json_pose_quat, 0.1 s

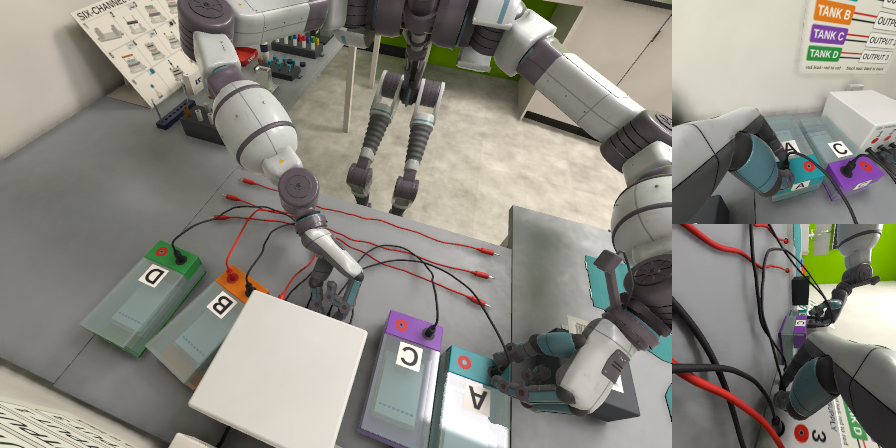R 945 30 36, 82 5 -57, 1 100 9, 0, tips 24 43 152, 24 71 154, 9 54 83. L 951 340 92, -1 -58 -82, -100 1 1, 6, tips 21 -39 153, 24 -77 155, 9 -54 92. Base. Camera 1173 101 632, -60 -17 -78, -33 94 4
{"right": {"position": [0.945, 0.030, 0.036], "rotation": [0.460, 0.022, 0.887, 0.037], "gripper": 0.000, "thumb": [0.024, 0.043, 0.152], "index": [0.024, 0.071, 0.154], "middle": [0.009, 0.054, 0.083]}, "left": {"position": [0.951, 0.340, 0.092], "rotation": [0.217, 0.673, -0.675, 0.211], "gripper": 0.006, "thumb": [0.021, -0.039, 0.153], "index": [0.024, -0.077, 0.155], "middle": [0.009, -0.054, 0.092]}, "base": [0.000, 0.000, 0.000]}

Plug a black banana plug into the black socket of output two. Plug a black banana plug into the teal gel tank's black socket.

{"right": {"thumb": [0.028, 0.068, 0.143], "index": [0.029, 0.047, 0.144], "middle": [0.009, 0.054, 0.081]}, "left": {"thumb": [0.022, -0.040, 0.153], "index": [0.023, -0.076, 0.155]}}
